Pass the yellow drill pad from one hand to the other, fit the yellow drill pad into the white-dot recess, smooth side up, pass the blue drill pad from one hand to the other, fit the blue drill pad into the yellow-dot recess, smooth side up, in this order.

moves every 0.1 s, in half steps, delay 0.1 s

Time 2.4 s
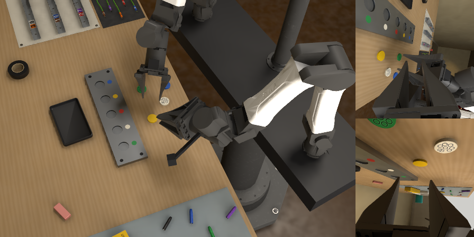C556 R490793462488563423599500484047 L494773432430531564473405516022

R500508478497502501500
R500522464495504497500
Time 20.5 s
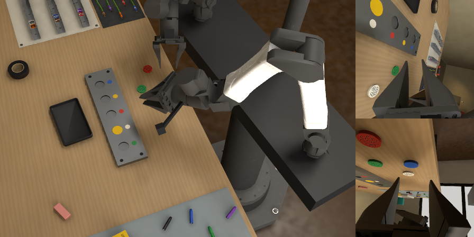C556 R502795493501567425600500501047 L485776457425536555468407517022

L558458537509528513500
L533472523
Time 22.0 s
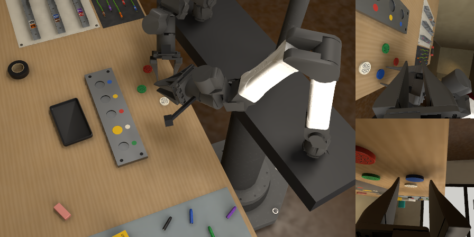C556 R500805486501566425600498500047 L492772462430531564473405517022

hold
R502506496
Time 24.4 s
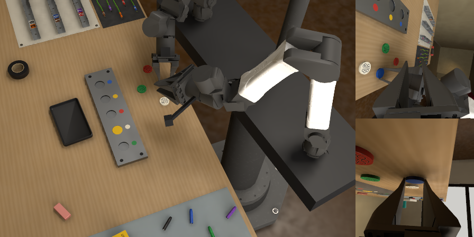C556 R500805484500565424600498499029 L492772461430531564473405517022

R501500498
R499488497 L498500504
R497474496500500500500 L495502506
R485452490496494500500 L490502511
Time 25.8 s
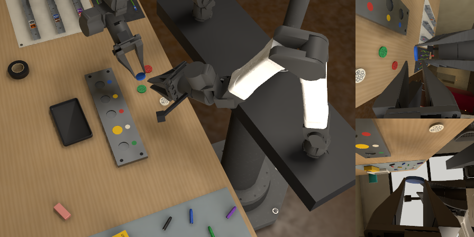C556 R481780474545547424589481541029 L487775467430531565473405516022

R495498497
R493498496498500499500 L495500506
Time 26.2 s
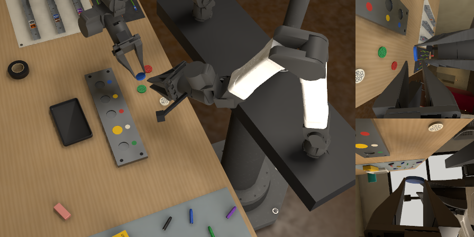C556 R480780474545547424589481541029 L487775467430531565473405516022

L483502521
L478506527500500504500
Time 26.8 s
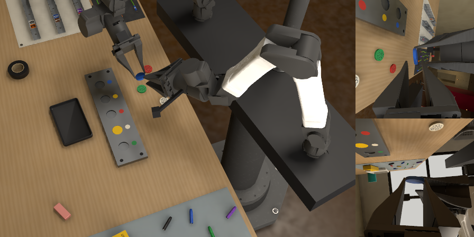C556 R480780474545547424589481541029 L484776471430530565475405517022

hold
hold
L491500509
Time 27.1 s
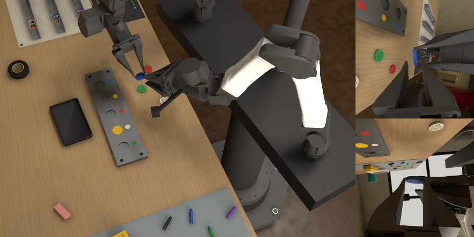C556 R480780474545547424589481541029 L483776471430530565475405517022

L487502514500500500500
L482506518
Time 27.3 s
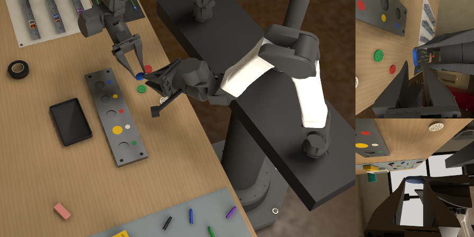C556 R480780474545547424589481541029 L483777472430530565475405517022

L482506518
L487508514
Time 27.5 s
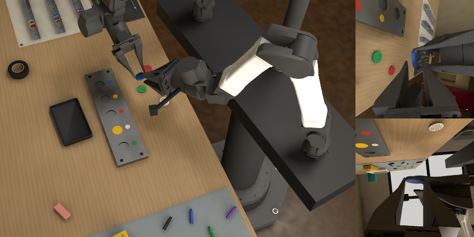C556 R480780474545547424589481541029 L481777473430530565475405517022

hold
hold
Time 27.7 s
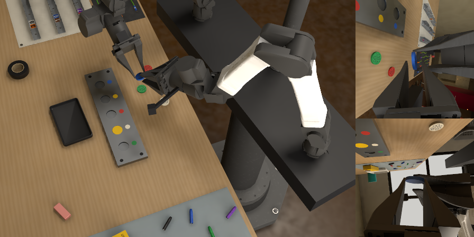C556 R480780474545547424589481541029 L481777474430530565475405517022

L496504505501498498485
hold
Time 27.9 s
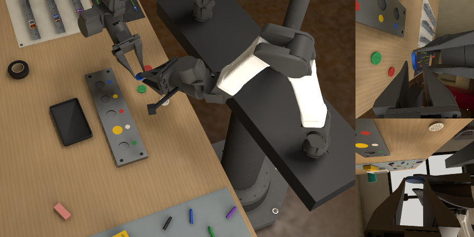C556 R480780474545547424589481541029 L481777474430530565475405517017

hold
L496504505500500500497
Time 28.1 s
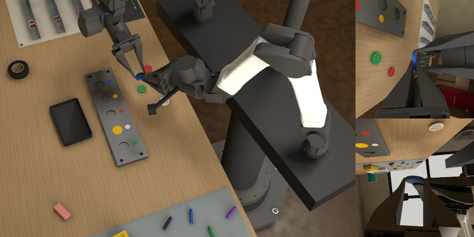C556 R480780474545547424589481541029 L481777474430530565474405517005

hold
hold
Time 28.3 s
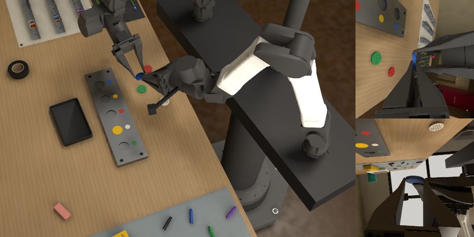C556 R480780474545547424589481541029 L481777474430530565474405517004

L496504505500500500508
hold
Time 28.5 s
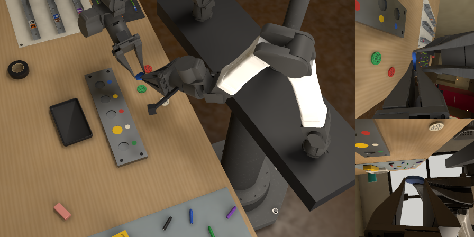C556 R480780474545547424589481541029 L481777474430530565474405517004

hold
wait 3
R496498498498500499540
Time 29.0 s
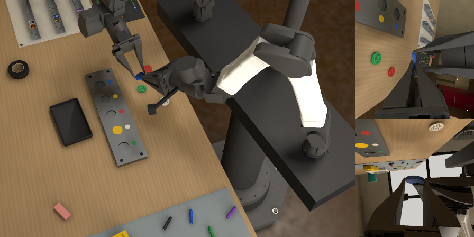C556 R480780474545547424589481541029 L481777474430530565474405517004

R496498498498500499540
R496498498498500499540
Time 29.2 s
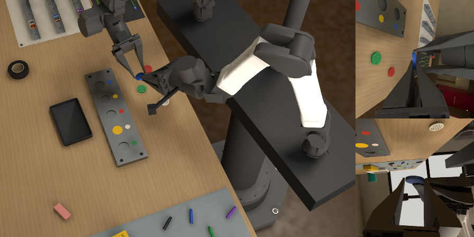C556 R480780474545547424589481541054 L481777474430530565474405517004

R496498498498500499521
hold
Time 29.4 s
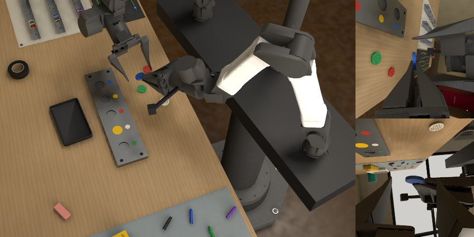C556 R480780474545547424589481541075 L481777474430530565474405517004

hold
R496498500
R495498506499500497500
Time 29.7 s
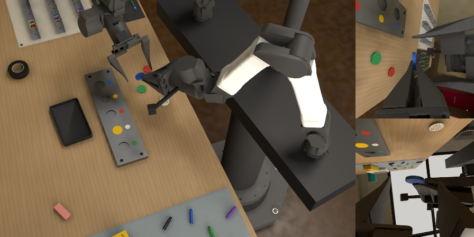C556 R480780474545547424589481541075 L481777474430530565474405517004

R489492517 L494506504499498497500
R480480532 L491510500497498496500
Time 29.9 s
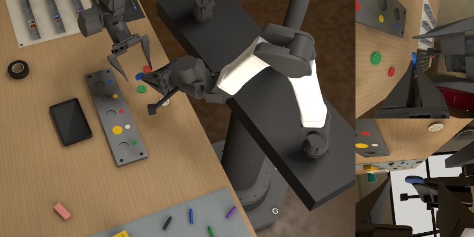C556 R480780475545547424589480541075 L481777474430530565474405517004

R468474547 L478518491493492492500
R464470556500502500500 L456528481488482488500
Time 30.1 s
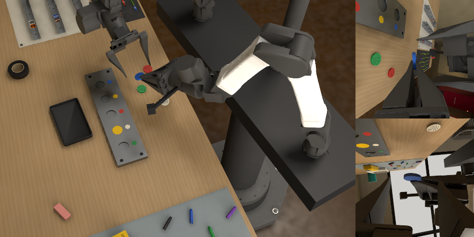C556 R478778479545547424589480541075 L480778473429532563473405518004

R463472558 L429536472483472480500
R467476555500500500500 L408544466477466475500
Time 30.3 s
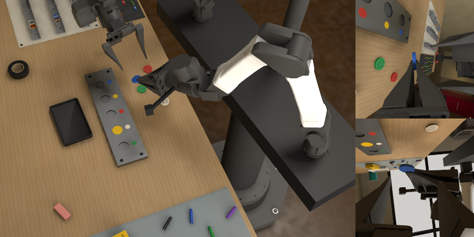C556 R475775484545547424589480541075 L475781471427538556467408520004

R468480551 L402552468477466475500
R472482549 L412556475479470479500
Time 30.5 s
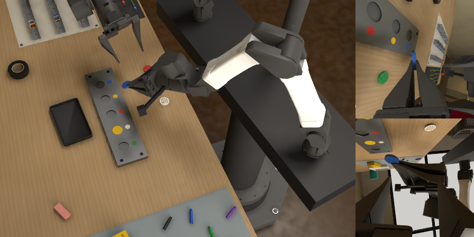C556 R472773489545547424589480541075 L466784468425547546458412522004

R475484541 L432556485486478484500
R480490532 L453548495
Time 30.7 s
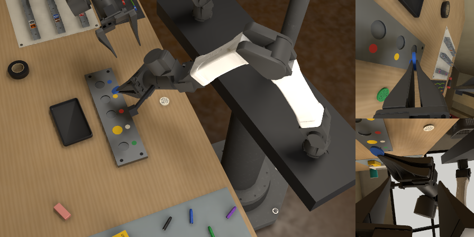C556 R470772492545547424589481541075 L460788467424553539453415523004

R485496522 L471534499
hold
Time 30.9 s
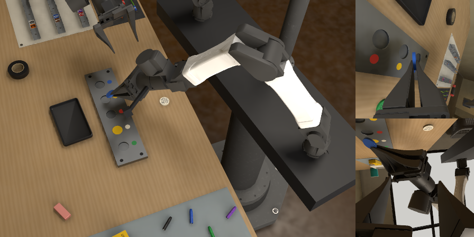C556 R469771494545547424589481541075 L457791468424554537451416523004

hold
hold
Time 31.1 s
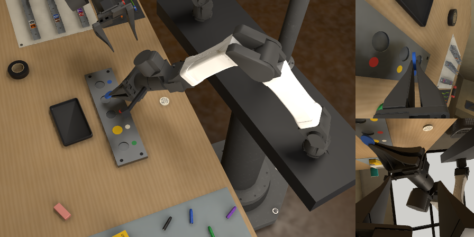C556 R469771495545547424589481541075 L457791468424554537451416523004

L492512503502498501500
L489518508503498504500
L483530512504498506500
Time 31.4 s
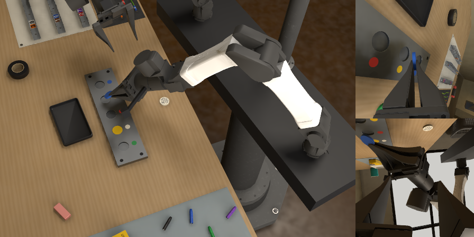C556 R469771495545547424589481541075 L456792468424554537451416523004

L481538515505498507500
L482540518
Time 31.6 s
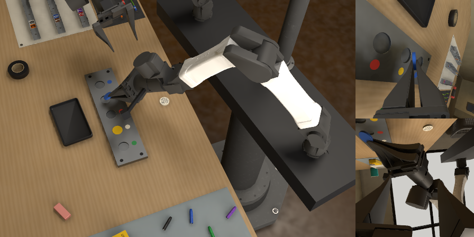C556 R469771495545547424589481541075 L455795468423553537452415522004

L486534515
L488526512
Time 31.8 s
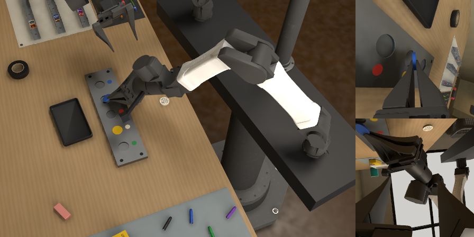C556 R469771495545547424589481541075 L454798470423552537453414521004

L489518508502498501510
L493514505500498500505
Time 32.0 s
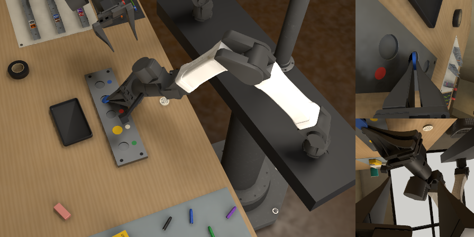C556 R469771495545547424589481541075 L454800470423551538454414521009

hold
L501510503
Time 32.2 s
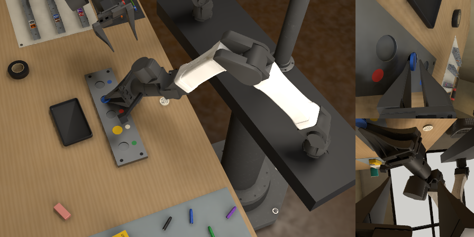C556 R469771495545547424589481541075 L453800470422551537454414521009

L504506502
L506500501502500501500
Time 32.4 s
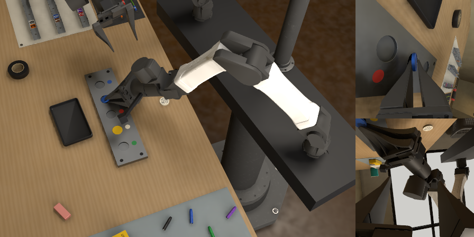C556 R469771495545547424589481541075 L453800470422551537454414521009

L512492499
L518488495
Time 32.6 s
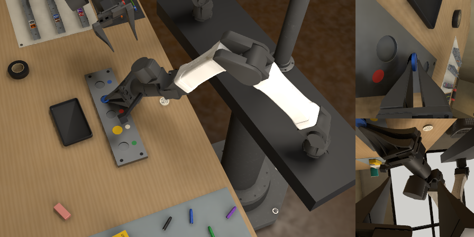C556 R469771495545547424589481541075 L453800470422550537454413520009

L520482492501500503500
L517480493
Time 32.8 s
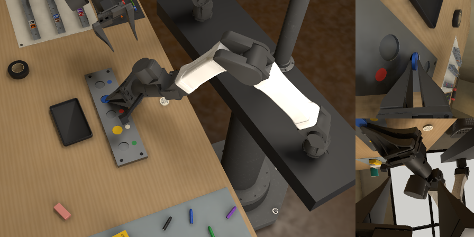C556 R469771495545547424589481541075 L455800469422551537454414521009

hold
L497488505502500501500
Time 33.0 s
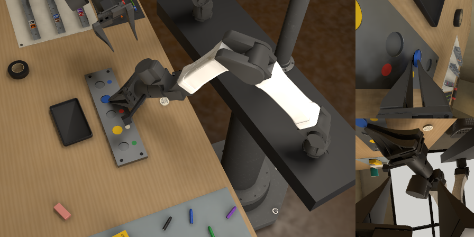C556 R469771495545547424589481541075 L456800469422551537453414521009

L488500512501500498500
L479506512
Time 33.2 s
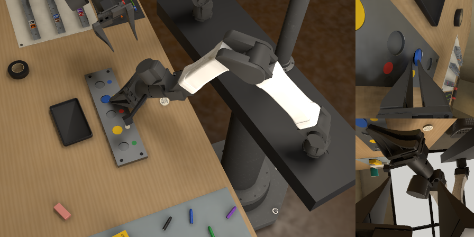C556 R469771495545547424589481541075 L456800469423551537453414521009

L474512516500500500500
L482526514499500497500
